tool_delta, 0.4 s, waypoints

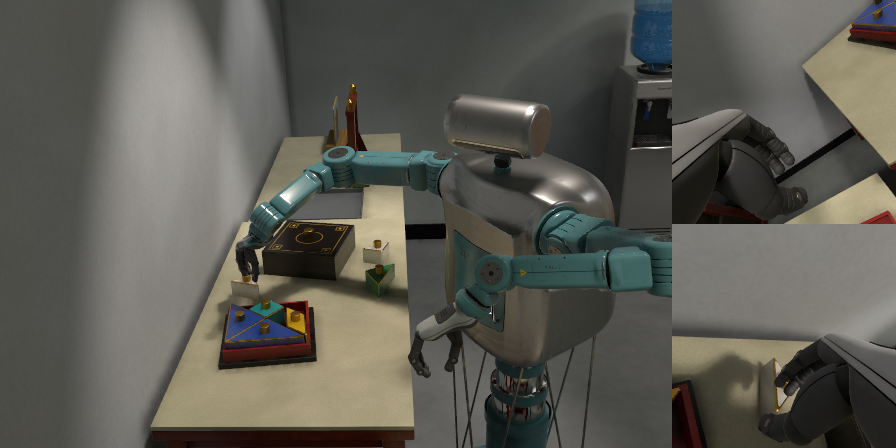R -293 927 1755, 0 100 -1, -58 1 81, 34, tips 15 22 124, 21 71 125, 4 71 125. L 141 806 1119, 0 100 0, 100 0 8, 28, tips 15 -25 124, 21 -68 125, 4 -68 125. Base. Camera 1032, -2 41 91, 100 6 0

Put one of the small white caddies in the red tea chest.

R483567505499500538499t500500500i500500500m500500500 L500500500t500501500i500500500m500500500
